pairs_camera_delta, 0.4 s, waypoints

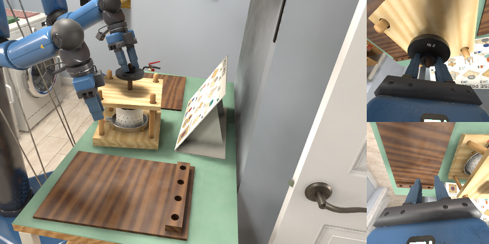R -242 -29 826, 16 82 55, -22 -52 83, 34. L -191 -198 1047, 26 93 27, 58 -38 72, 40. Base. Camera 664, 9 -85 -51

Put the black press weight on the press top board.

R: position x=+0 y=-1 z=+0 rotation rx=+0.2 ry=-0.1 rz=-0.5 | L: position x=-5 y=+40 z=+25 rotation rx=-0.1 ry=-0.6 rz=-0.6 grip=-40 | base forward=+0 left=+0 turn_left=+0.0
